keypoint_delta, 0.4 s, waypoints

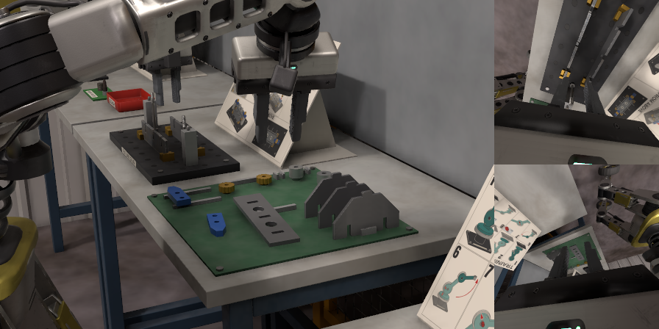R 27 267 925, -7 92 40, -99 -1 -16, 30. L -193 425 1764, 0 100 1, 84 0 54, 30. Base. Camera 1395, -1 32 95, 100 4 0

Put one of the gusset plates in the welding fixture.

R500500500 L606498390484501515514501484 B500500500
